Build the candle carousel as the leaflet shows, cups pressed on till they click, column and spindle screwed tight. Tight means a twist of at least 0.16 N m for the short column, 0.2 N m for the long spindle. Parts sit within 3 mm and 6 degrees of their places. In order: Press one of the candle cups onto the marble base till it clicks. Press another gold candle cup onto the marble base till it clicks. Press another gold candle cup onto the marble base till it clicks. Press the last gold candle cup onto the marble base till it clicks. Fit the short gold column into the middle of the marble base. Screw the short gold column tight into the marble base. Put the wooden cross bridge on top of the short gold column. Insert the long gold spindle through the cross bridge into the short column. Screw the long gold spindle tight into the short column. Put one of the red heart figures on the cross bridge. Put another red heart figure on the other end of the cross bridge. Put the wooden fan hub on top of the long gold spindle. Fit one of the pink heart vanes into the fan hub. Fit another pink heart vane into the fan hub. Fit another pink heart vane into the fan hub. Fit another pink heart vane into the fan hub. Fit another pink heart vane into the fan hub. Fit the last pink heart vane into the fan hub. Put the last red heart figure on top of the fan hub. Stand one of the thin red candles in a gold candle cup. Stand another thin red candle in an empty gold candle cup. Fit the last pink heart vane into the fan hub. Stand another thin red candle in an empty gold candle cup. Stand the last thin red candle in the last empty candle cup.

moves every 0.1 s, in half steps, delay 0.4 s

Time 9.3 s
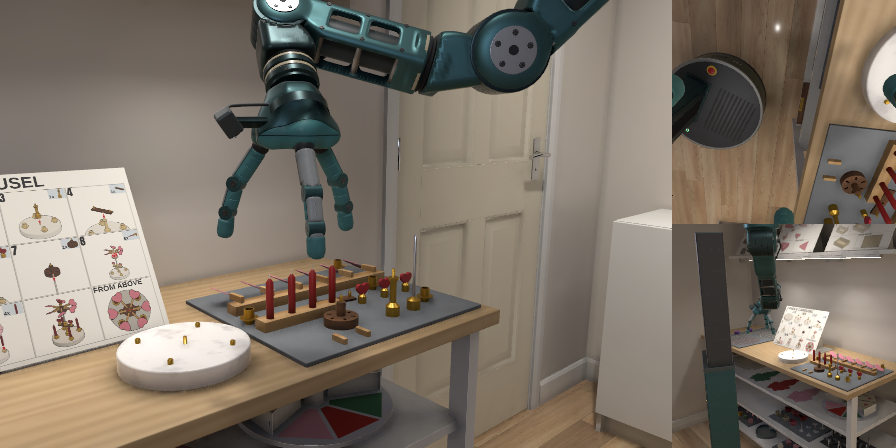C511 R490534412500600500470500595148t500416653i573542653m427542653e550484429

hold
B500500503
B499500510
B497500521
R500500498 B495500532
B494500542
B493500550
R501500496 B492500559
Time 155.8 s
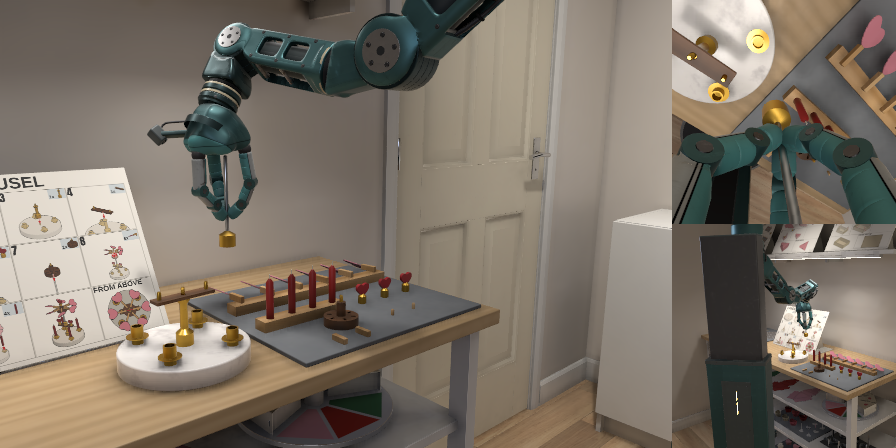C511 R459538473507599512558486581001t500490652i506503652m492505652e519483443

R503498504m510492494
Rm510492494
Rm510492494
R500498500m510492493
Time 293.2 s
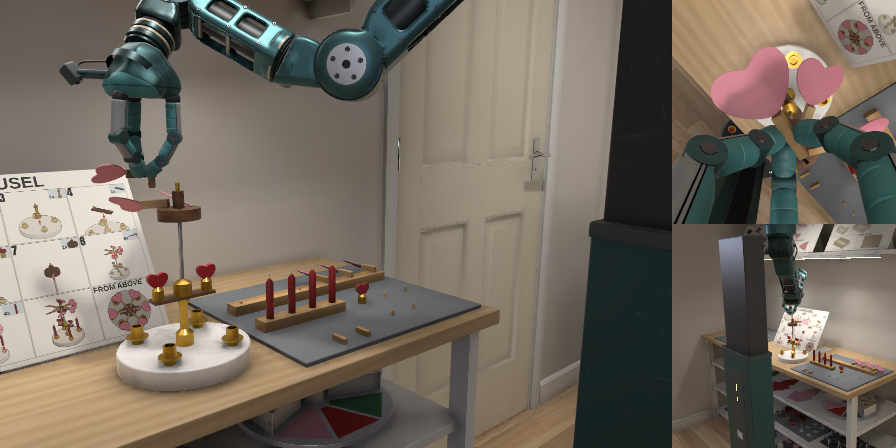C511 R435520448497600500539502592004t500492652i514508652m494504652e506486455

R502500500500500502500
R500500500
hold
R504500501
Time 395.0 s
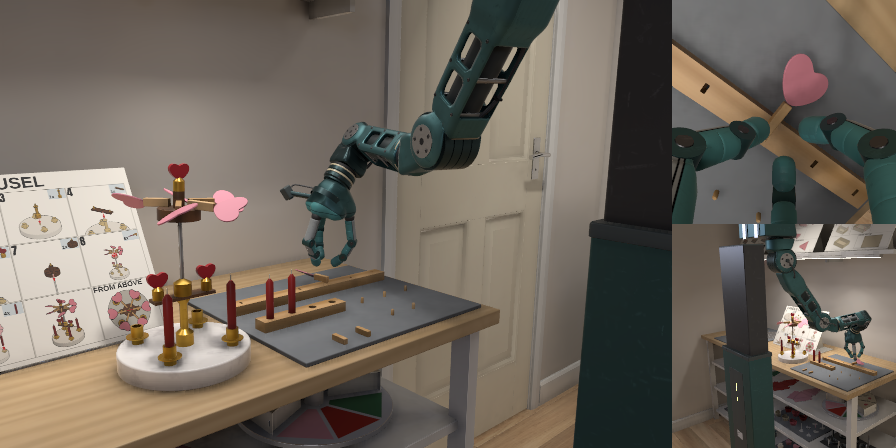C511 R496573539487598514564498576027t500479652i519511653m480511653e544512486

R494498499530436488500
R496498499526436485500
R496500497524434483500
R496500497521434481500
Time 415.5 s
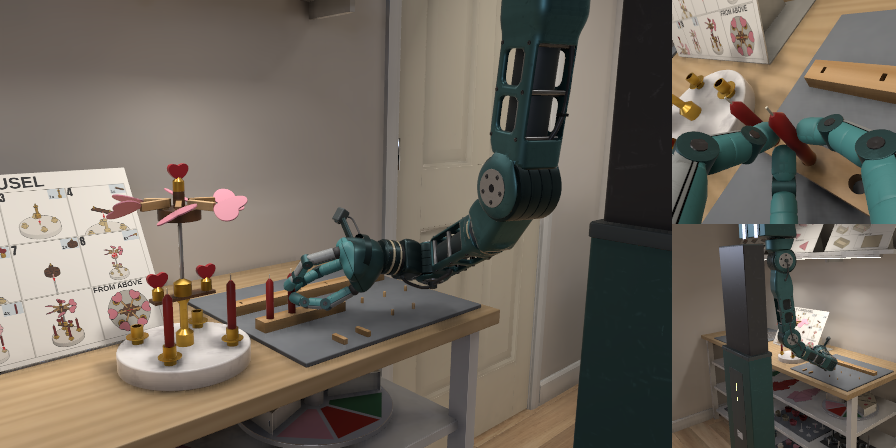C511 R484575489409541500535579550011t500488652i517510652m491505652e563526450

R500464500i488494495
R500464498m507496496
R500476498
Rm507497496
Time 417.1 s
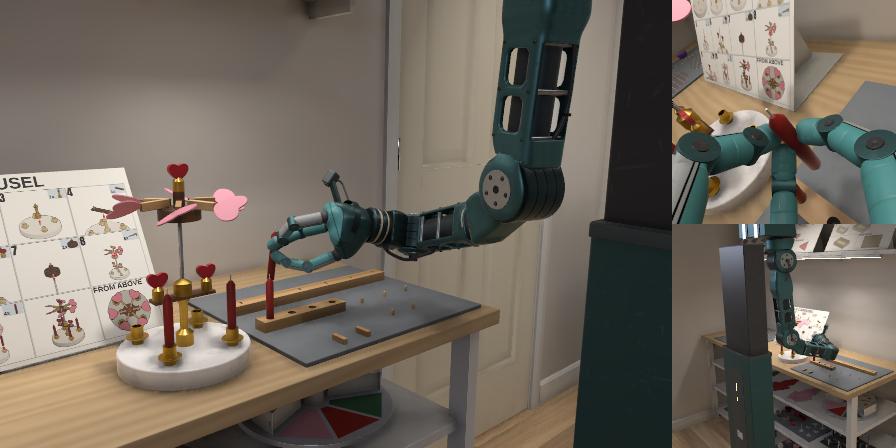C511 R475556488404529497521576561009t500489651i516509652m492505651e564526448

R469530474504476484500t500505498i488494494m508498497
R483518488505488493500i488494494m507498497
Ri488494494m508498497
Rm508498496
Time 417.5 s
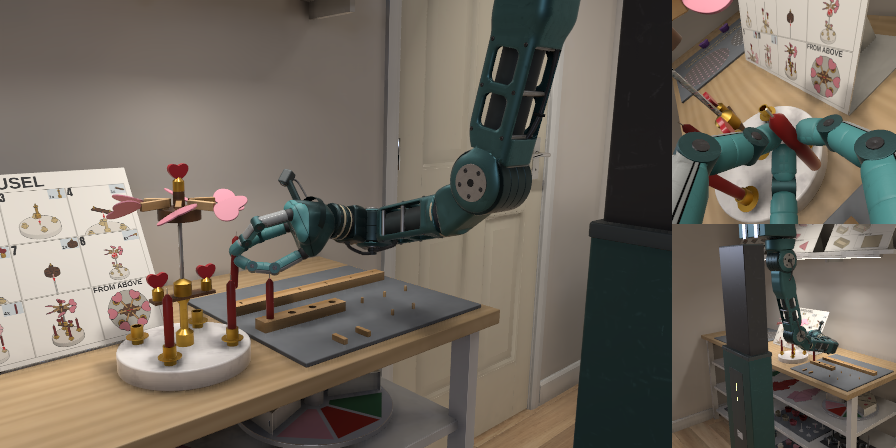C511 R462558476411535471513580559009t500489651i516509652m492505651e556525456

Ri487494493m508498496
R498500498i487494494m508499496
R481502491500500498500i488494494m508499496
R462504485i488494494m508499496
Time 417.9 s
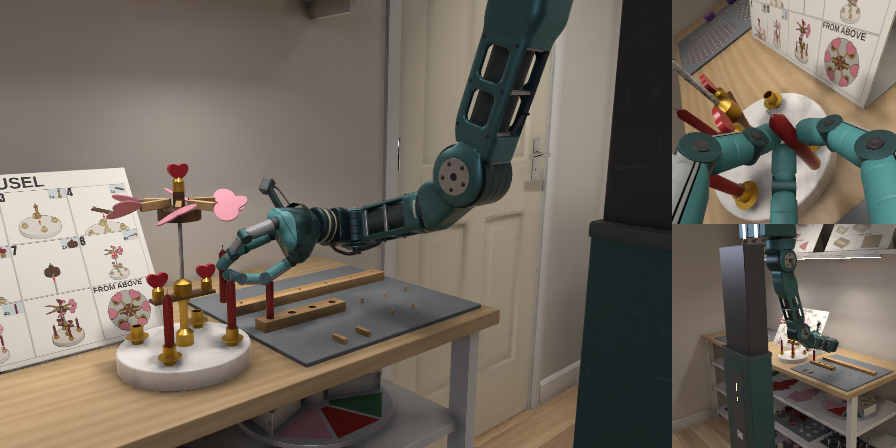C511 R459561474415540466511577562009t500489651i516509652m492505651e550523461

R452504481i488494494m507499496
R454504482500500498500i488494494m507499496
R471502488i488494493m508499496
Ri488494494m508499497
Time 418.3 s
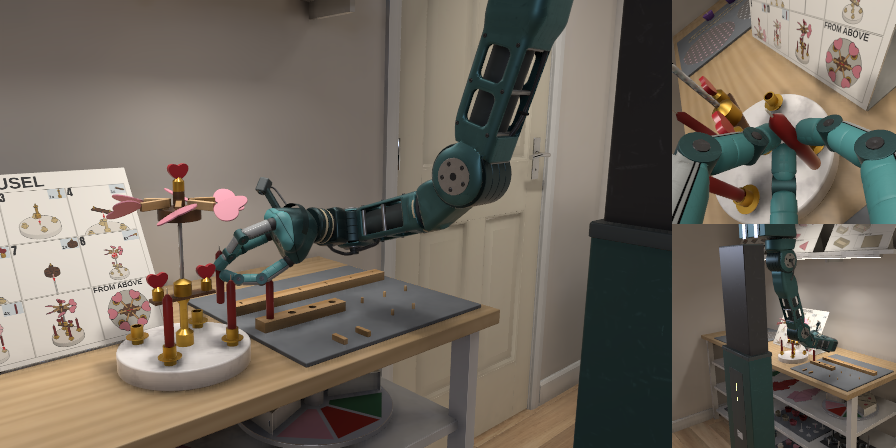C511 R458561473415541466512577562009t500489651i516509652m492505651e550523461

Ri488494494m508499497
R502500500i488495494m508499497
Ri487495494m508499496
R498506500i487495494m507499496
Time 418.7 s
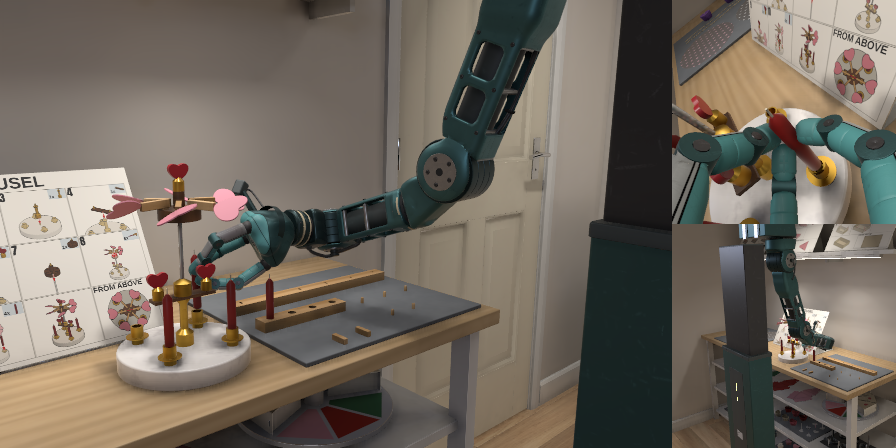C511 R449562469416542466513577562010t500489651i516509652m492505651e544522462

R498512500i487495494m507499496
R500512502i487495494m507499497
R502510500i487495494m507500497
R502506500i487495494m507500497
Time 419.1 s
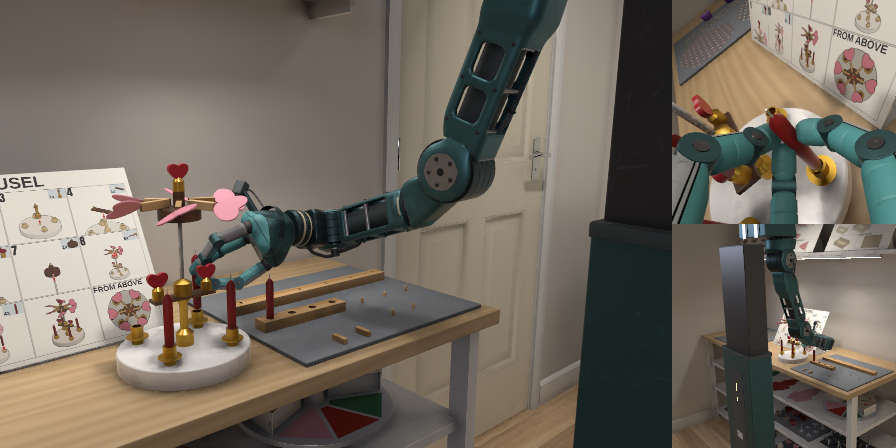C511 R449562469416542466513577562009t500489651i516509652m492505651e544522462

Ri487495494m508500497
Ri487495494m508500497
Ri487495494m508500497
R500502500i487495494m508500497
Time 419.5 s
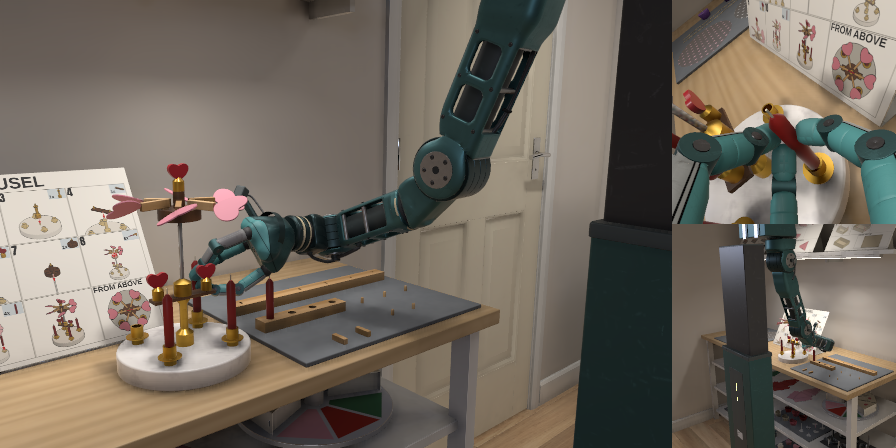C511 R449565470416542466513577562010t500489651i516509652m491505651e543521463

R500510500i487495494m507500497
R500516500i487495494m507500497
R500512500i487495494m507500497
Ri487495494m507500497
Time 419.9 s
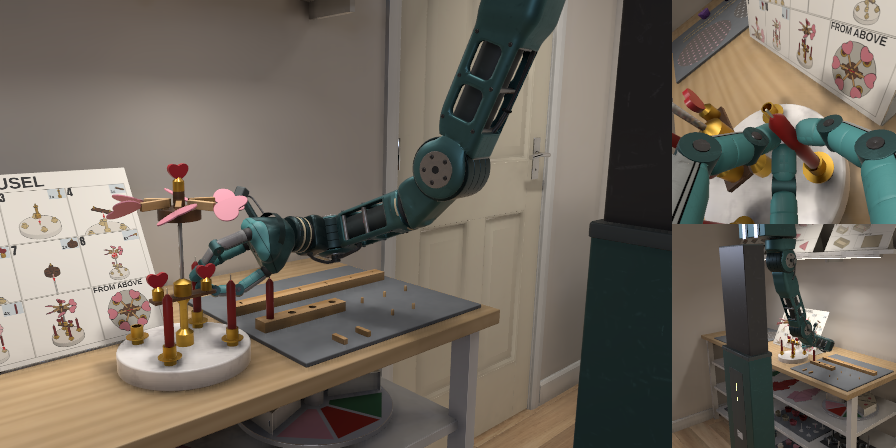C511 R449565469416542466513577562010t500489651i516509652m492505651e543521463

R500502500i487495494m507500497
Ri487495494m507500497
Ri487495494m507500497
Rt500503498i490496495m506500498
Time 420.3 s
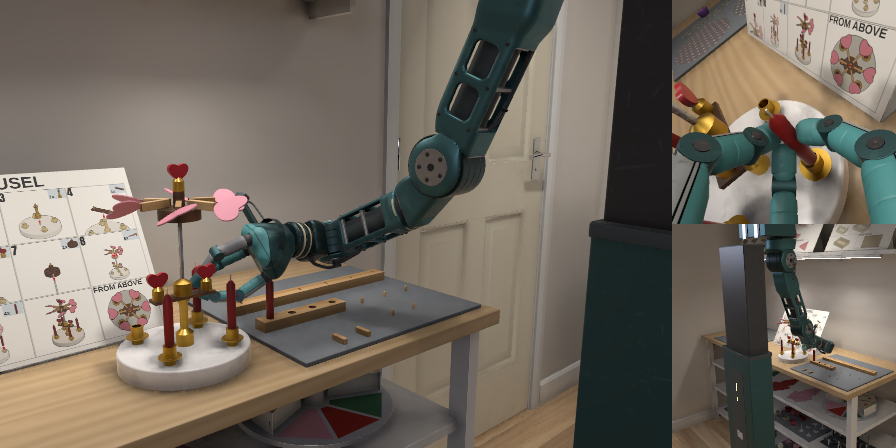C511 R449567469416542466513577562010t500489651i516509652m492505651e542520465

Rt500501499i497499498m502500499
Rt500499500i501500500m499500500
Rt500499500m499501500
Rt500498500i501501500m498501500
Rt500498500i501501500m497502500
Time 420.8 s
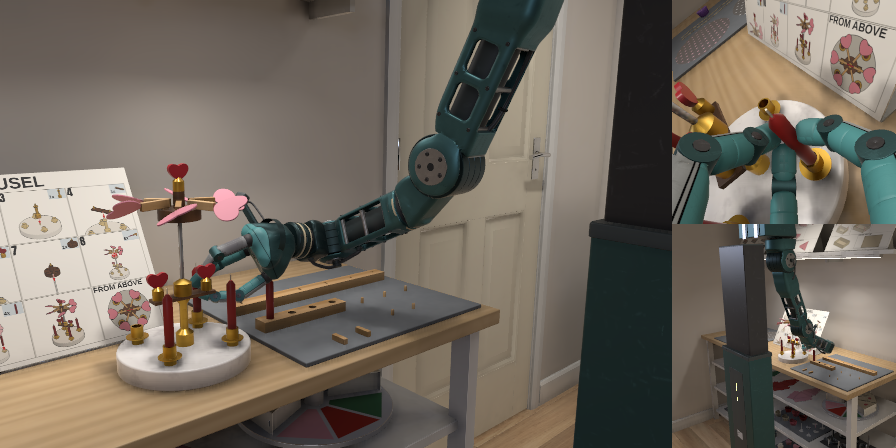C511 R449567469416542466513577562010t500489651i516509652m492505651e541520465

Rt500493500i505503500m492505500
Rt500492501i506504500m490506501
Rt500493501i504502500
Ri501500500
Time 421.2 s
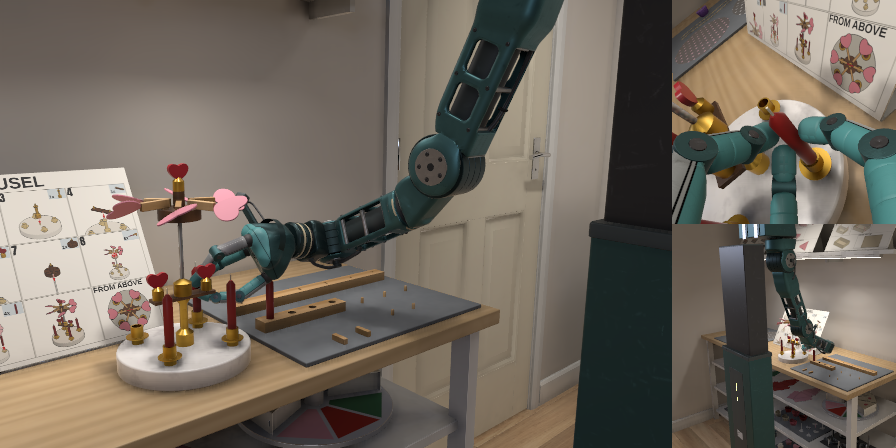C511 R449567469416542466513577562013t500487651i518510652m491505651e541520465

Rt500498500i498499500
Ri497498500
R502498502t500499500
R521500509
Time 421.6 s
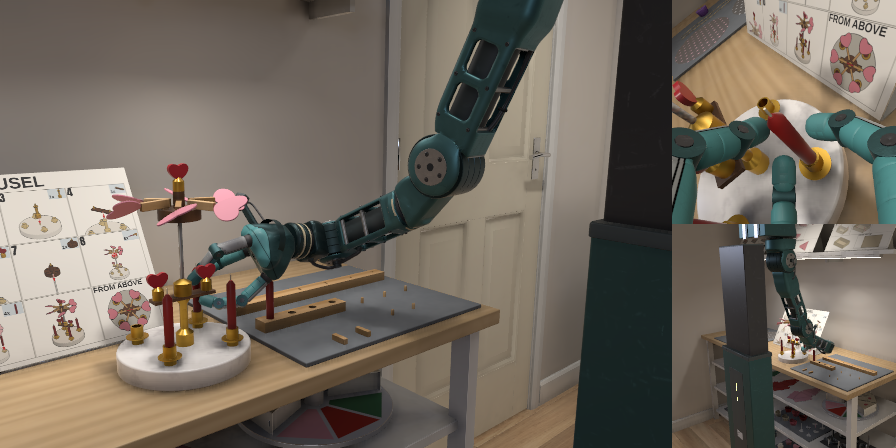C511 R449568469416542466513577562030t500478652i523514652m481511652e541520465

R542500516502500502500
R560496516507498505500
R573490514515496510500
R587484510532492520500
R596480507549492529500
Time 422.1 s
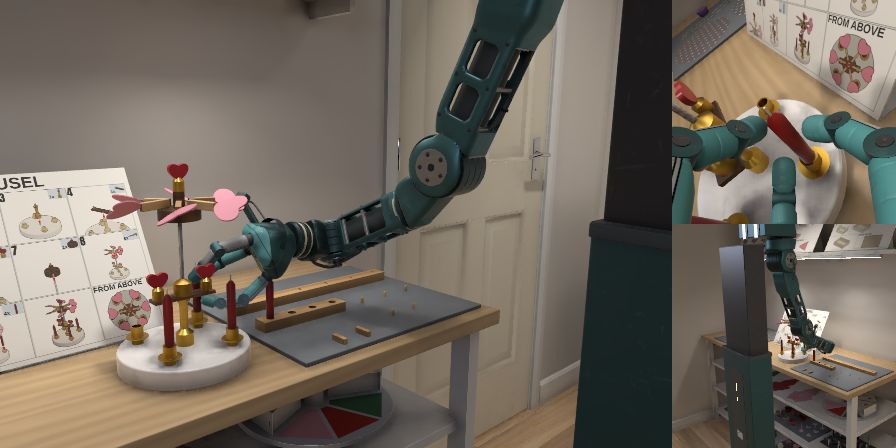C511 R451567470416542466513577562030t500477652i521512652m480512652e543520464

R595486511561492528500
R586498518568496521500
R568518531569502511500
R547536539566506501500
